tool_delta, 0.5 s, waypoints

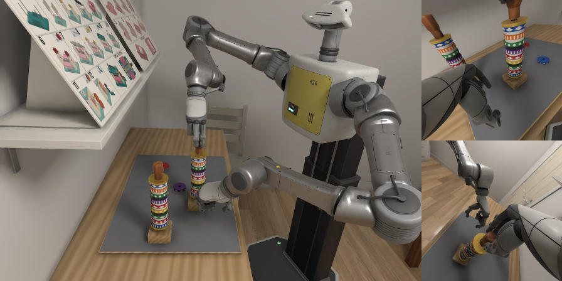R -19 428 879, 0 100 1, -2 1 -100, 22, tips 15 31 134, 26 69 135, 7 70 135, -11 46 60. L 38 604 751, 12 94 32, 97 -4 -24, 38, tips 13 -13 128, 16 -89 130, 7 -47 80, -11 -44 71. Base. Camera 1569, 2 44 90, 100 -5 0

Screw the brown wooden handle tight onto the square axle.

R499500500499500616485t500513497i499495499m500495498r500500500 L500499501500500500501t500501501m500500500r500500500 B500500500
